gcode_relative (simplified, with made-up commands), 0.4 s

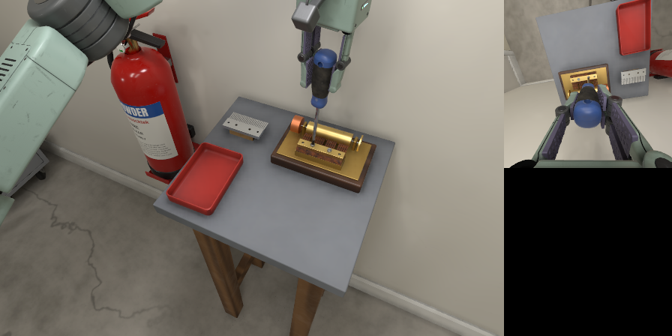R 561 -462 223, 0 0 -100, 54 84 0, 31. Base. Camera 116 -397 547, 62 8 -78, 7 -100 -5

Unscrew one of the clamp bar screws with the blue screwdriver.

G91 G1 X1.0 Y1.2 Z0.1 A0.1 B0.1 C48.8 S21.5
